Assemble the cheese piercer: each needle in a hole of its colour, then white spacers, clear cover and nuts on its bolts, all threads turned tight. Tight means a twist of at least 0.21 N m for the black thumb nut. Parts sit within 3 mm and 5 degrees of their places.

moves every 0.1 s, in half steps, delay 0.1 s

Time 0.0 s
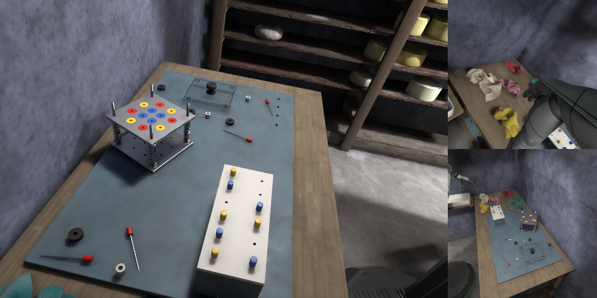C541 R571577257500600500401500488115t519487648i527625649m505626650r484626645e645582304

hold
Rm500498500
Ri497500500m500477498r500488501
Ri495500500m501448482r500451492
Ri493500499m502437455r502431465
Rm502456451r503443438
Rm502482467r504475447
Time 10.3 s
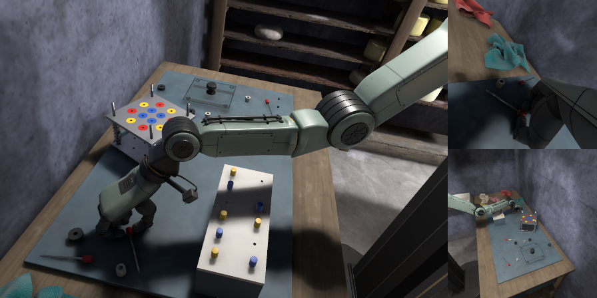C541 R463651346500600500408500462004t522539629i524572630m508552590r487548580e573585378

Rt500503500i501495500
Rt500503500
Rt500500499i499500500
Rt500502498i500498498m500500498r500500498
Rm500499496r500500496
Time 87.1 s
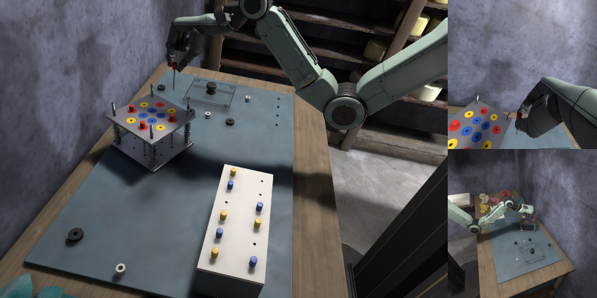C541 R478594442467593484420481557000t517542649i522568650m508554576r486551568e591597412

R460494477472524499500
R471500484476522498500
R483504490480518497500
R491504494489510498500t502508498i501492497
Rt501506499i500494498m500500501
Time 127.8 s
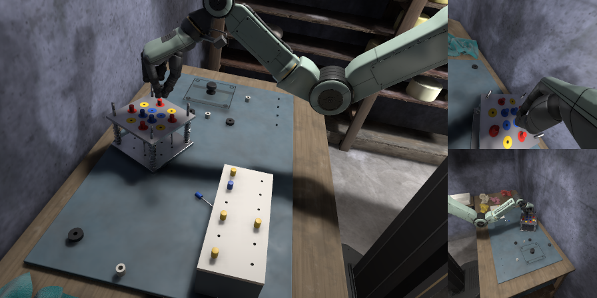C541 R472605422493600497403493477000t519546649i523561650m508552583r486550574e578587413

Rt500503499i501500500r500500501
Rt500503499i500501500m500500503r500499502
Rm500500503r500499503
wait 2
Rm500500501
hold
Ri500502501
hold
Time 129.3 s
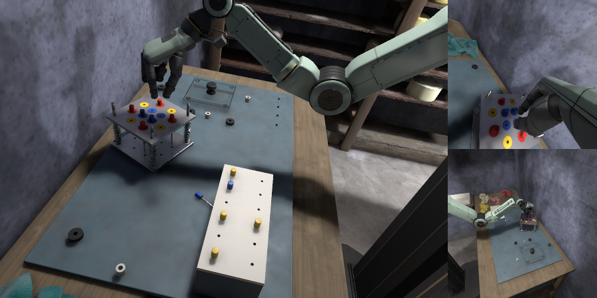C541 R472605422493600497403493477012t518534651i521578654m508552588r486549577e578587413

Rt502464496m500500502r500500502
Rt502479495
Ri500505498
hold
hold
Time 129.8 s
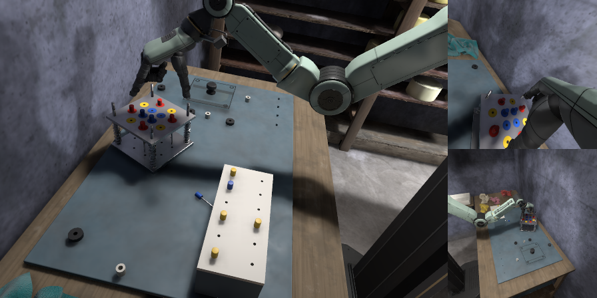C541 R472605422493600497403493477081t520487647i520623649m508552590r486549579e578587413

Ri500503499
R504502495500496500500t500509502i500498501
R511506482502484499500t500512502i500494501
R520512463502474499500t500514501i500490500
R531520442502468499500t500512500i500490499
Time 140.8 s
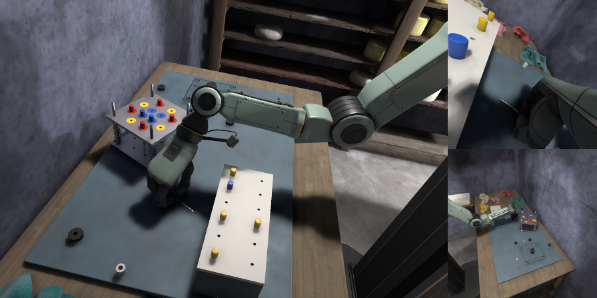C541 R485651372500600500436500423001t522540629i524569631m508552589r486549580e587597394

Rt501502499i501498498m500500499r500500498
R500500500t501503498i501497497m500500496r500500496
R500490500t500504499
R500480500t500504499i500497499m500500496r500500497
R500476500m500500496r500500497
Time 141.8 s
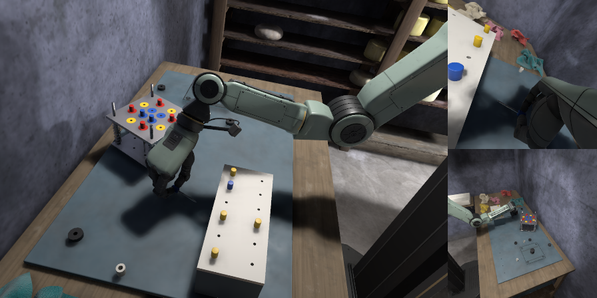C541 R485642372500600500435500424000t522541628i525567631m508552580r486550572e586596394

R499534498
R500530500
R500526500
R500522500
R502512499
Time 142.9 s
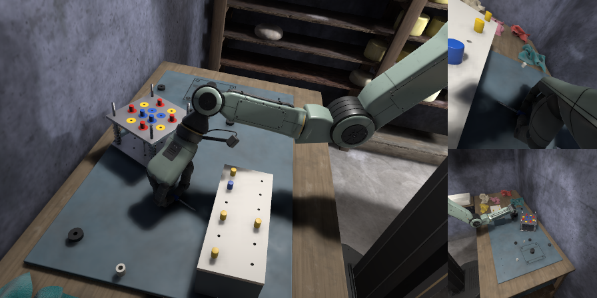C541 R485650372500600500434500425000t522541629i525567631m508553578r486550569e587597394

Rr500499500
Rt500499499i500501499
Rt500499500
Rt500497500i500503500
Rt500494500i499508500m500499503r500499503
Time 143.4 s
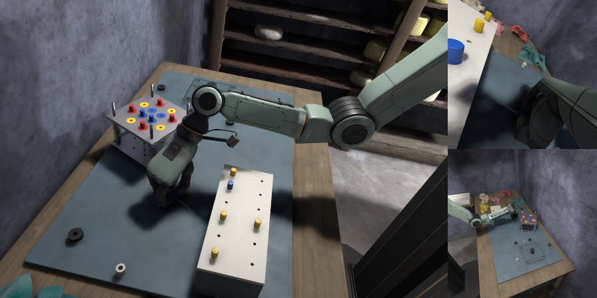C541 R485650372500600500434500425002t522540628i525569631m508553578r486550569e587597394

Ri499508500m500500507r500499506
Rt500498500m500500507r500499507
Rm500500507r500500506
Rt500501500m500500505r500500504
hold
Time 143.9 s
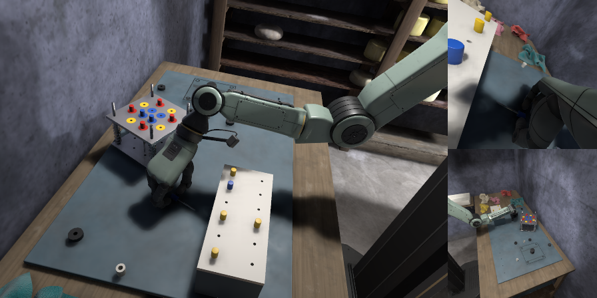C541 R485650372500600500434500425011t522535628i524577631m508553586r486548577e587597394

Rr500500501
Rm500500501r500500501
hold
R500496500
R500484500
R500472500
R500460500
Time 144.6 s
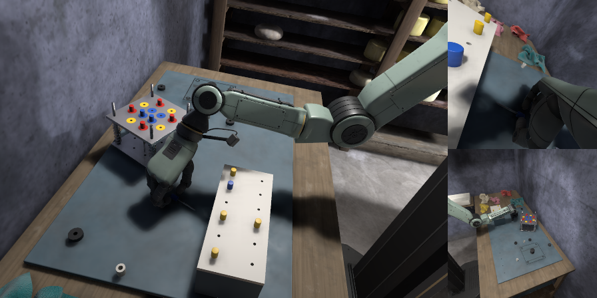C541 R485649372500600500434500425011t522535628i524577631m508553590r486549580e587597394

R500452500
R500456500
R500466500500500500500
R500480500
hold
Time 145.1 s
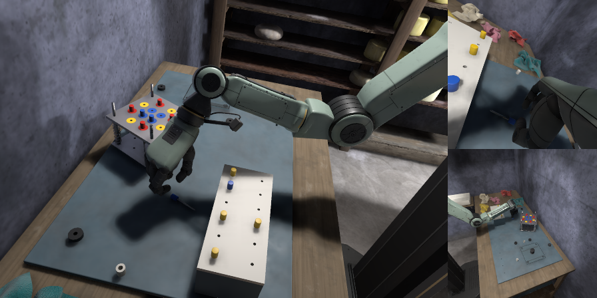C541 R485638372500600500434500425011t522535628i524577631m508553590r486549580e586596394

hold
hold
R498514501500494500500t500499500
R498530501500488500500
R498538501500484500500
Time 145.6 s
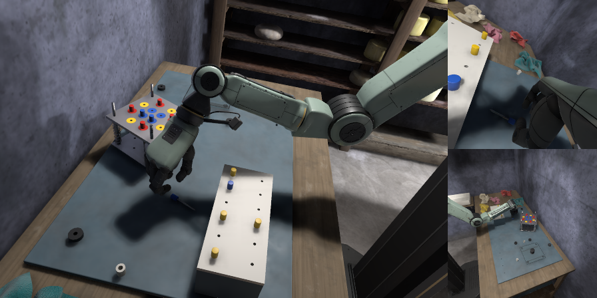C541 R485639372500600500436500423011t522535628i524577631m508553590r486549580e585596394

R500542503500484500500
R501540502500490500500
R500532500
R500524500
R500518500
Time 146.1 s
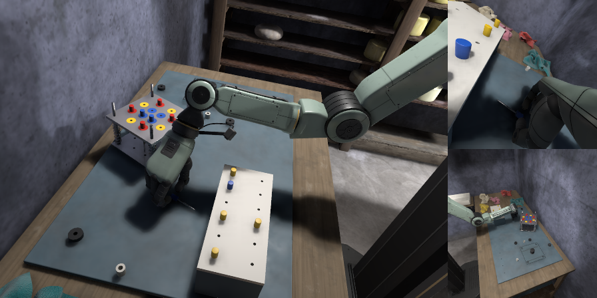C541 R485649372500600500444500417011t522534628i524577631m508553590r486549580e583594395

hold
hold
hold
Rt501503501i500496500
Rt500505501i500495500
Rt500504500i500495500
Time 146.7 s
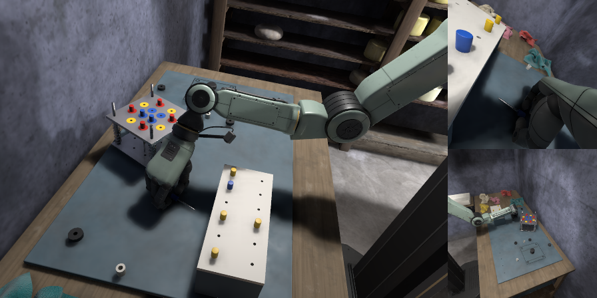C541 R485651372500600500444500417009t522536629i524575631m508553590r486549580e583594395

Rt500503500i500495500
Ri500495500
Rt500502500i501494500
Rt500503500i501494500
Rt500500499i500499499
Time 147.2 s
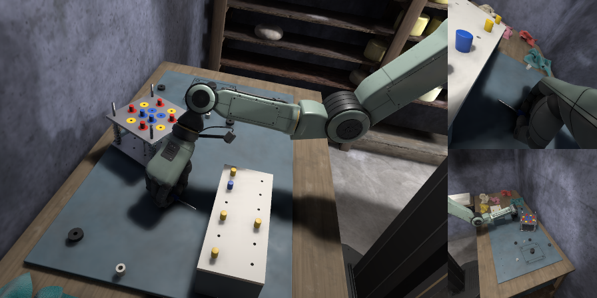C541 R485651372500600500444500417001t522540629i524568632m508553590r486549580e583594395

Rt500503498i500498498m500500498r500500498
Ri501497497m500499496r500500496
R500496500t501505498i501496498
R500486500m500500496r500500496
R500480500m500500496r500500497
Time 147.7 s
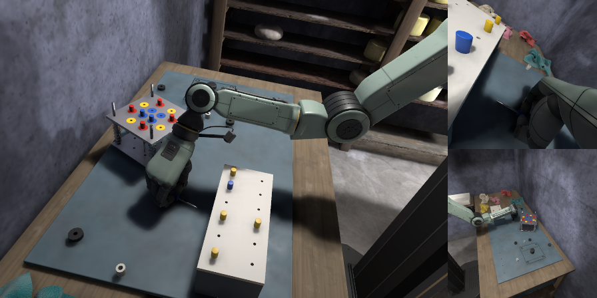C541 R485650372500600500444500417000t522541628i525567631m508552586r486549576e583594395

R500478500m500500496r500500497
R500474500m500500496r500501497
R500466500500504500500
R500468500500508500500t500503499m500501497r500501498
R502480499500512500500
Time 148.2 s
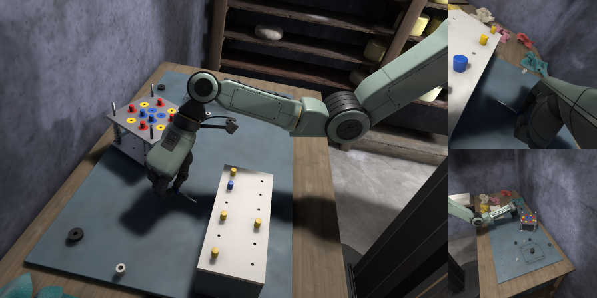C541 R485643372500600500442500419000t522541628i525567631m508552580r486550571e583594395

R502500499500514500500r500501498
R502524499500512500500
R500534500500510500500
R502532499
R502524499
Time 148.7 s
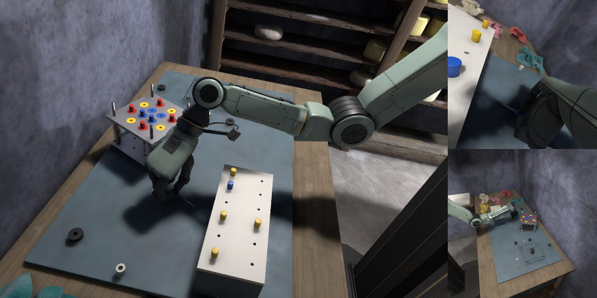C541 R485646372500600500433500426000t522541628i525567631m508553578r486551569e587597394

R500522500
R500516500
hold
hold
hold
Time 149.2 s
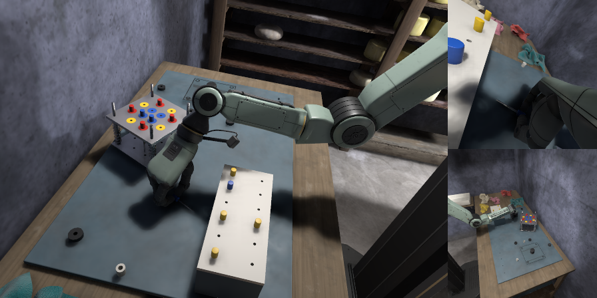C541 R485651372500600500433500425000t522541628i525567631m508553578r486551569e587597394

Rt500501499i500498499
Rt501500500i500499500
Rt500499500i500501500
hold
Rt500499500i500502500
Rt500498500
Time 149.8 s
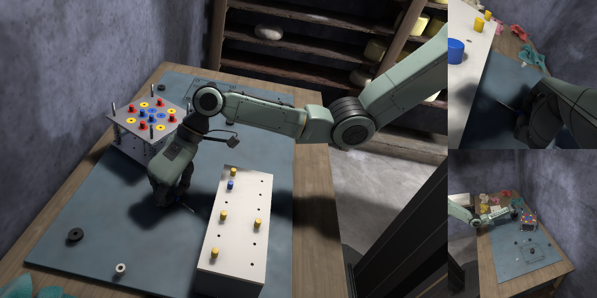C541 R485650372500600500433500425001t522540629i525568631m508553578r486551569e587597394

Rt500495500i500505500m500500501r500500501
Rt500494500i499508499m500499505r500499505
Rt500497500m500500507r500498507
Rm500500507r500499506
Rt500501500m500500506r500499505
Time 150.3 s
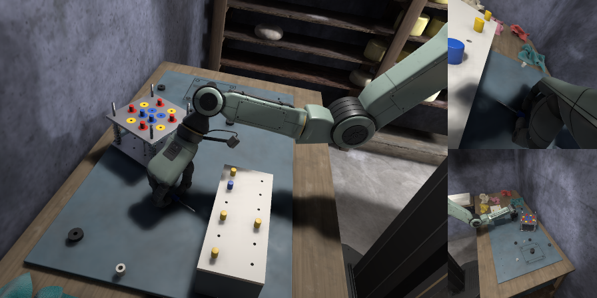C541 R485650372500600500433500425010t522535628i524576630m508552583r486549574e587597394

hold
Rr500500502
Rm500500501r500500501
Rr500500501
hold
R500492500
R500478500
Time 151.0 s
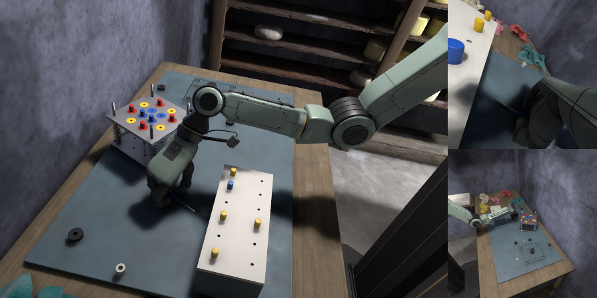C541 R485650372500600500433500425010t522536628i524577630m508552589r486548579e587597394

R500464500
R500454500
R500454500
R500458500
R500472500
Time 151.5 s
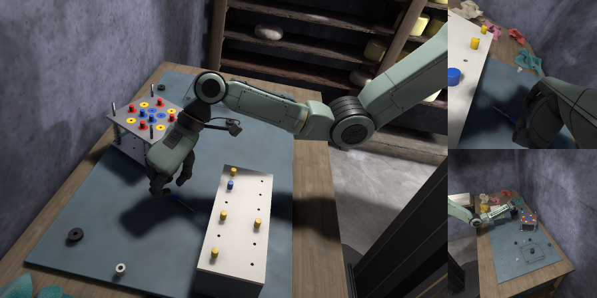C541 R485641372500600500433500425010t522536628i524577630m508552589r486548580e587596394

hold
hold
R500500500
hold
R500508500500498500500t500499500i499501500
R501522502500494500500
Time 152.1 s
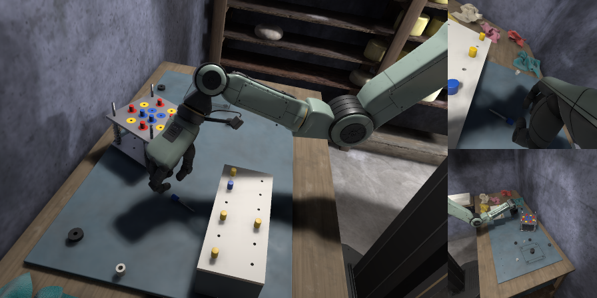C541 R485637372500600500433500425010t522536628i524577630m508552589r486548580e586596394

R501534502500492500500
R500542500500490500500
R500540500500492500500
R500534500
R500528500
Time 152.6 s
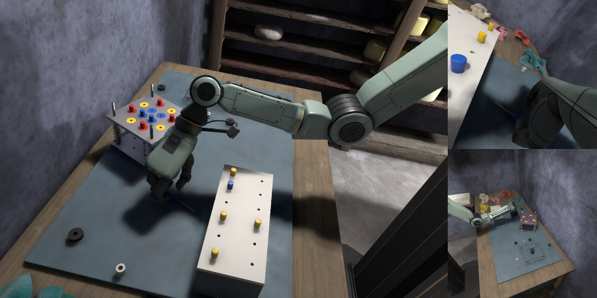C541 R485646372500600500439500421011t522535628i523578630m508552589r486548580e585595395

R501520502
R501512502
R500506500
hold
hold
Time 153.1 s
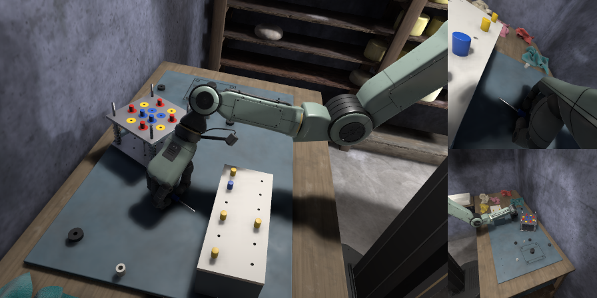C541 R485651372500600500439500421011t522535628i523578630m508552589r486548580e585596395

hold
Rt500503500i500497500
Rt500505500i500495500
hold
Ri500495500
Ri500495500
Rt500501500i501495500
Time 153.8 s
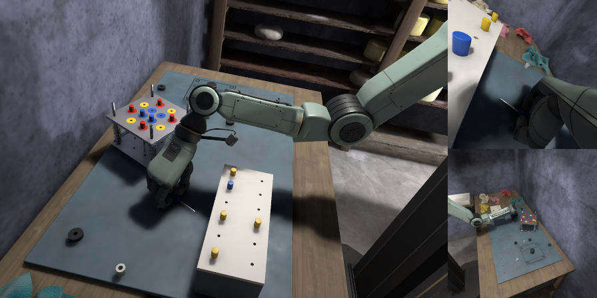C541 R485651372500600500439500421004t522539628i524573631m508552589r486548580e585596395

Rt500502500i501495500
Rt500503500i500498500
Rt500500499i500499499
Rt500502498i500497498m500500498r500500498
R500494500t501502498m500500496r500500496
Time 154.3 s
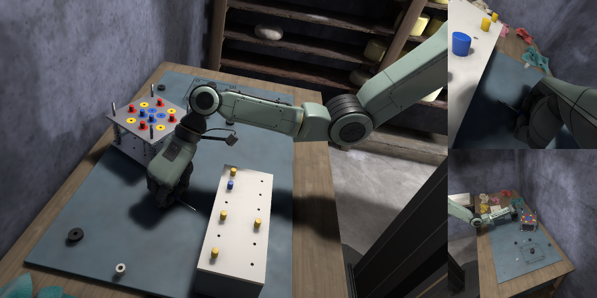C541 R485651372500600500439500421001t522541629i524569631m508552589r486548580e585596395

R500486500t501504499i501496499
R500480500m500500496r500500496
R500478500m500500496r500500497
R500474500m500500496r500500497
R500468500500502500500i500496498m500500496r500501497
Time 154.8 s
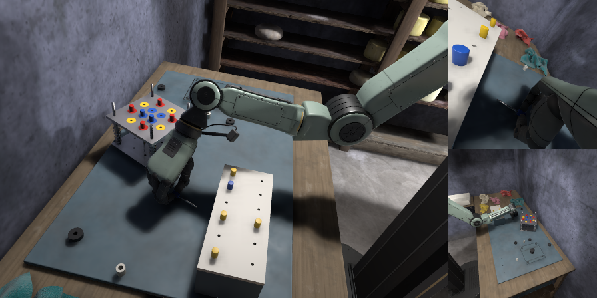C541 R485647372500600500439500421000t522541628i525568631m508552583r486549574e585596395

R500470500500504500500
R500480500499508498500m500501497r500501498
R499498498500508500500
R499524498500506500500r500501498
R500536500500504500500
